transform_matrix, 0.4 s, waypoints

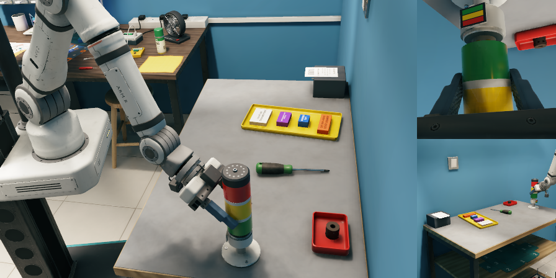R 554 -370 127, 69 -45 -56, 54 84 0, 55. Camera 527 -986 748, -3 82 -57, 100 -3 -9
matrix: -0.476 0.539 0.695 0.554 0.302 0.842 -0.446 -0.370 -0.826 -0.003 -0.564 0.127; gripper: 0.055

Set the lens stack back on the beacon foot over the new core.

matrix: -0.483 0.539 0.690 0.555 0.303 0.842 -0.446 -0.372 -0.821 -0.006 -0.570 0.118; gripper: 0.049
